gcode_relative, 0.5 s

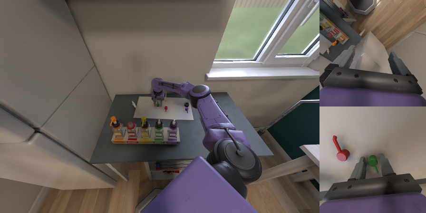R 619 -425 22, 0 0 -100, 66 75 0, 40. L 380 249 534, 0 0 -100, 0 100 0, 94. Base. Head -38 46. Camera 114 -49 653, 55 -43 -72, -61 -79 0

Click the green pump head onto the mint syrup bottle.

T1 G91 G1 X0.2 Y0.1 Z0.8 A0.0 B0.0 C0.0 S0.0
